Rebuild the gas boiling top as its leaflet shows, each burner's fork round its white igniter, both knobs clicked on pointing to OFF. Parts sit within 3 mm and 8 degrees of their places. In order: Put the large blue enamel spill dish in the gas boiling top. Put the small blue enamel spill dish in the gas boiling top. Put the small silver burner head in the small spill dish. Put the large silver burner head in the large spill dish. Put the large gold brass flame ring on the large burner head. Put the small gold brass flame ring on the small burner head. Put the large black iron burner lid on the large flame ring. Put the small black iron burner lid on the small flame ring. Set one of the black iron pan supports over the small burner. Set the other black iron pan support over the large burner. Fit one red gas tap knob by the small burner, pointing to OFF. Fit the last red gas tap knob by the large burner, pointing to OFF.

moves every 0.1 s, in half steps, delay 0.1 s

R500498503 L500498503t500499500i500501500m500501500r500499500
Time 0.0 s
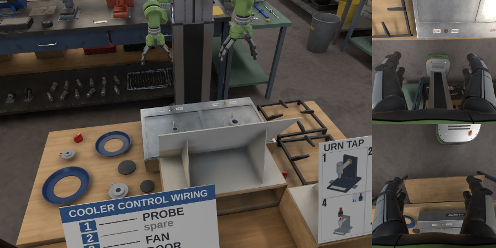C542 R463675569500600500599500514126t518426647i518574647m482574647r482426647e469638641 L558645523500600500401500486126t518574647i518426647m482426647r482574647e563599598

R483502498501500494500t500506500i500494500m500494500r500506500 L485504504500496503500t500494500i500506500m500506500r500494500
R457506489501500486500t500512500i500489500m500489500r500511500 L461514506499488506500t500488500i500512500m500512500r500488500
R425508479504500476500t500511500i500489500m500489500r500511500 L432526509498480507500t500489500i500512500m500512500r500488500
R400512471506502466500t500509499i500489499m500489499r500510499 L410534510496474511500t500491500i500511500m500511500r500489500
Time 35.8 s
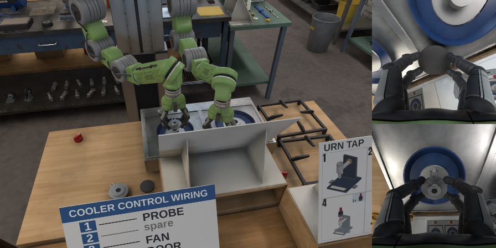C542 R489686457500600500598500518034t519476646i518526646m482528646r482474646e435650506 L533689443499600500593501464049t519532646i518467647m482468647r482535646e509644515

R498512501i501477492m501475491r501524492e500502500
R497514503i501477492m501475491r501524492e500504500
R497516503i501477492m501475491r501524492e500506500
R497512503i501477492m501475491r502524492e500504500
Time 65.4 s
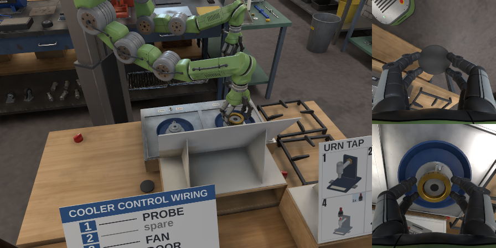C542 R553688468500600500591500542068t519458646i518542646m482542646r482458646e481640494 L563680586500600499578500563049t519532646i518467647m482468647r482535646e490639602

R497480500
R496466501t499503500i500497500m500497500r500503500
R487460497t499505500i500495500m500495500r500505500
R478462492i500495500m500495500r500505500
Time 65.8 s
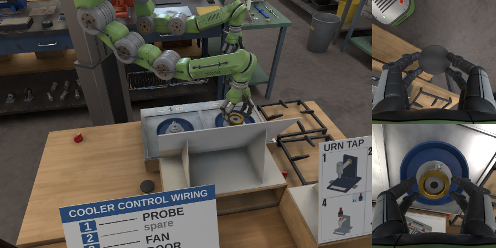C542 R553683468501600500591499542066t519459646i518541646m482541646r482459646e481638494 L563680586500600499578500563049t519532646i518467647m482468647r482535646e490639602

R452478480t500505500i500495500m500495500r500505500
R425494469t500502500i500498500m500498500r500502500
R403506459t500507499i500489499m500489499r500511499
R392508452t500501500i500498500m500498500r500502500
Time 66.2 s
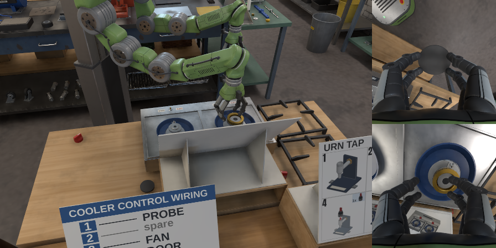C542 R543679464501600499591499542056t518464646i518536646m482537646r482464646e475642493 L563680587500600499578501563049t519532646i518467647m482468647r482535646e490639602

R387510451t500508499i500489498m500489498r500511498
R387510451t500499501i500503501m500503501r500497501
R387510451
R387512451i500506501m500505501
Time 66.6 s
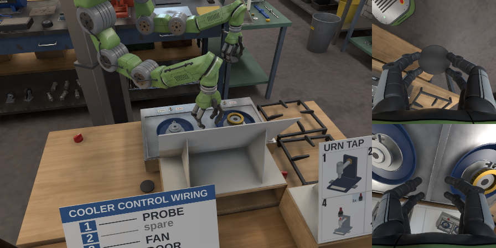C542 R519681454502600499591498542043t518469646i518529646m482529646r482471645e457648491 L563680586500600499578501563049t519532646i518467647m482468647r482535646e490639602

R388512450500494503500
R388510450500486503500
R388512450500470503500
R388514450500458503500
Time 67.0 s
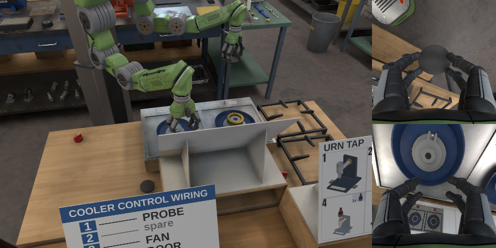C542 R492684442502600500587499550052t518466647i518534647m482534647r482466647e438650492 L563680586500600499578501563049t519532646i518467647m482468647r482535646e490639602

R387516451500452503500
R389518452500452503500
R390518449500452503500
R393516446500452503500
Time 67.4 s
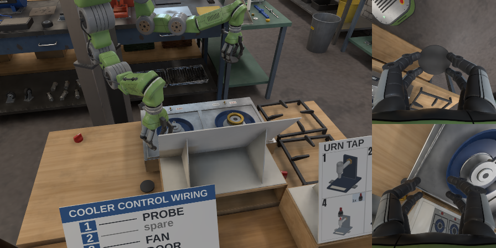C542 R471687432501600500567499574052t518466647i518535647m482534647r482466647e429650493 L563680586500600499578500563049t519532646i518467647m482468647r482535646e491639602

R413516442498456501500
R438516438498460501500
R473516427498462501500
R505520415498462501500
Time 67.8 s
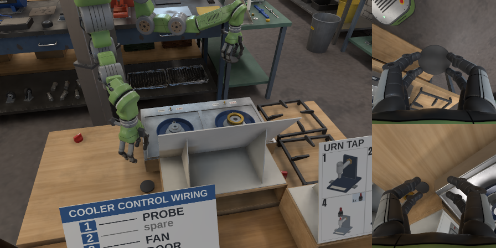C542 R452691420501600501539499592052t518466647i518535647m482534647r482466647e424649489 L563680586500600499578500563049t519532646i518467647m482468647r482535646e491639602

R530532408498460501500
R546542405497458500500
R551544408494458499500
R550540417494460499500
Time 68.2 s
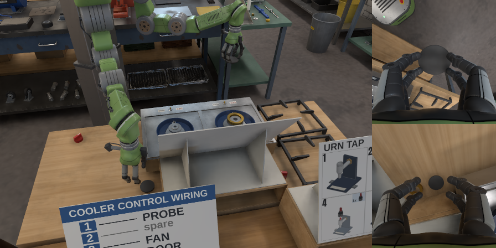C542 R457698400500600502509498600052t518466647i518535647m482534647r482466647e430646470 L563680586500600499578500563049t519532646i518467647m482468647r482535646e491639602

R541530437496468498500
R528518459495480497500
R513508481495490497500
R505500496
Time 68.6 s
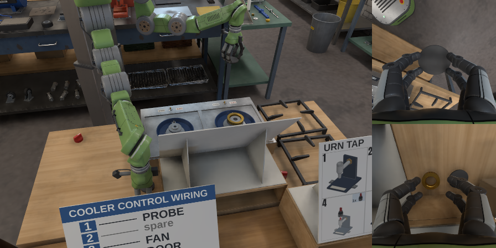C542 R465706385499600502486498599052t518466647i518535647m482534647r482466647e437639456 L563680586500600499578500563049t519532646i518467647m482468647r482535646e490639602

hold
hold
hold
Re503478495
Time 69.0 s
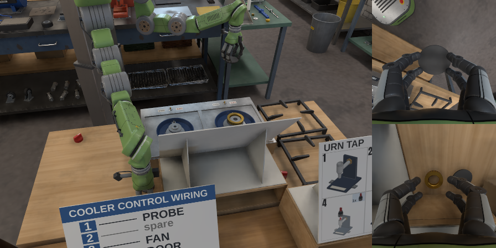C542 R466706384500600500484500599052t518466647i518535647m482534647r482466647e437639456 L563680586500600499578500563049t519532646i518467647m482468647r482535646e490639602

Re503476497 Le504500499
hold
R498508504
R501528504
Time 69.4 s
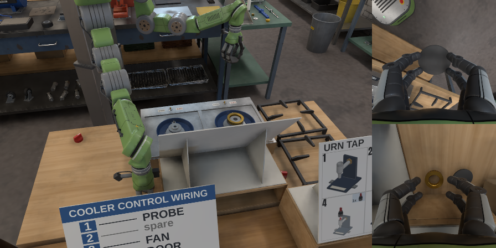C542 R466706384500600500484500599052t518466647i518535647m482534647r482466647e437636456 L563680586500600499578500563049t519532646i518467647m482468647r482535646e491639602

R503540503
R501542502
R498534501
R497520503
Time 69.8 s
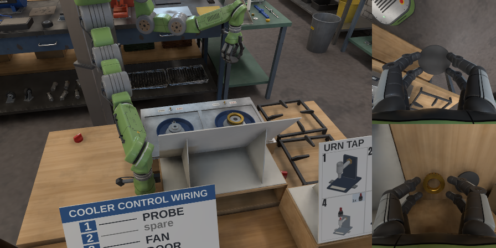C542 R466714384500600500484500599052t518466647i518535647m482534647r482466647e438639455 L563680586500600499578500563049t519532646i518467647m482468647r482535646e490639602

R497508503t500506500i500495500m500495500r500505500
R498504504
Rt500506500i500495500m500495500r500505500
R498502504t500506500i500495500m500495500r500506500
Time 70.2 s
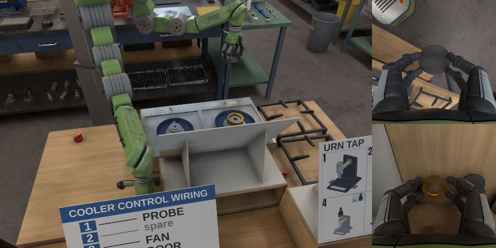C542 R466717384500600500484500599045t518470647i518532647m482531647r482468647e438640455 L563680586500600499578500563049t519532646i518467647m482468647r482535646e490639602

Rt500506500i500495500m500495500r500506500
Rt500501500i500495500m500495500r500506500
Ri500499500m500499500r500506500
Rt500503499i500498499m500498499r500502499
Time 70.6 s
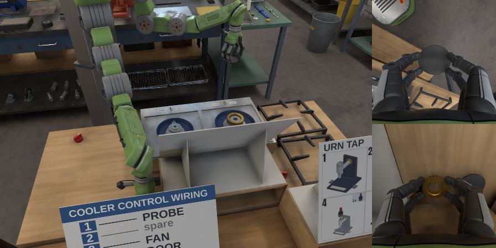C542 R466717384500600500484500599038t518474647i518528647m482528647r482473647e438640455 L563680586500600499578500563049t519532646i518467647m482468647r482535646e491639602

Rt500511497i500489497m500489497r500511497
Rt500517495i500479494m500479494r500520494
Rt500520493i500473491m500473491r500526491
Rr500524491
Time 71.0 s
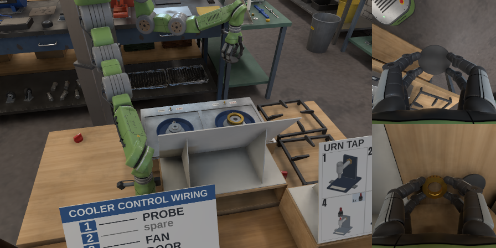C542 R466718384500600500484500599033t518477647i518527646m482527646r482476646e438640455 L563680586500600499578500563049t519532646i518467647m482468647r482535646e491639602

hold
R497490503
R497474503i500476491
R494454505500502500500
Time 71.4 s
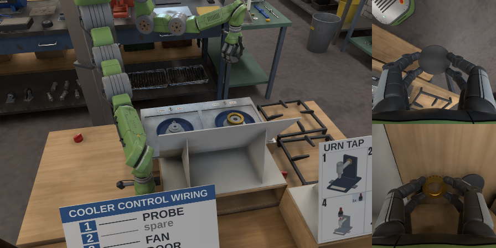C542 R466717384500600500484500599032t519477646i518526646m482526646r482476646e438640455 L563680586500600499578500563049t519532646i518467647m482468647r482535646e491639602

R486442517500506500500
R476436543500514500500
R467434577500526500500
R474432600501534502500
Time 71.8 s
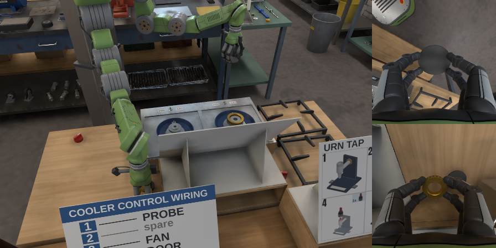C542 R462703393501600499496501600032t519477646i518526646m482526646r482476646e433643466 L563680586500600499578500563049t519532646i518467647m482468647r482535646e490639602

R492430609503536500500
R506432610504536502500
R513438606504536502500
R512448592506532501500
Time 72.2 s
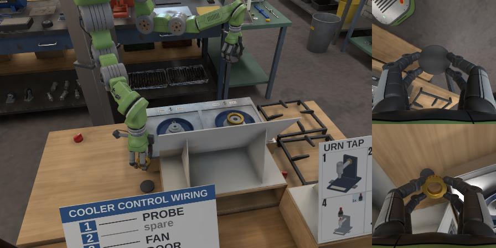C542 R462690414500600498519502598032t519477646i518526646m482526646r482476646e429645481 L563680586500600499578500563049t519532646i518467647m482468647r482535646e491639602

R505460569506524501500
R502476543504514502500
R500490518503506500500
hold
